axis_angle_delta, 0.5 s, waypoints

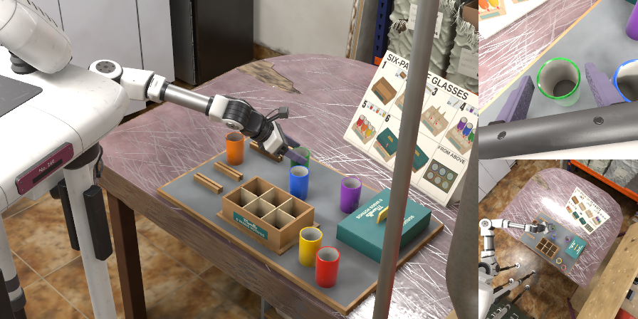R 788 -311 103, 50 -59 -64, -77 -64 0, 68. Base. Camera -666 -967 1175, 71 41 -57, 50 -87 -1

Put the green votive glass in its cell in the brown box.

position: 0.3 -0.3 -0.5; rotation: -0.44 0.10 0.89 0.8; gripper: 4.4
base: 0.0 0.0 0.0
